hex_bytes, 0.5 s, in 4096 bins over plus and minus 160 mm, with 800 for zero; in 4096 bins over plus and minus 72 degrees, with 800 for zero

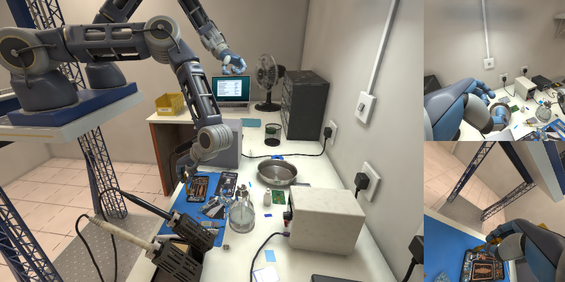R -110 420 552, -6 100 3, -80 -7 60, 0, tips 15 35 102, 21 48 104, 4 48 104, -9 32 49. L 71 127 786, -14 71 -69, -98 0 20, 13, tips 15 -21 90, 14 -58 91, 5 -37 62, -9 -34 55. Camera 516, -3 45 89, 100 6 0

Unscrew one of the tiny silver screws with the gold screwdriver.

8167FC7D57F87E49ADFFF8008008008008008008008008008008008007FF7FD7FF800800800D41800800800800800800800800800800800800
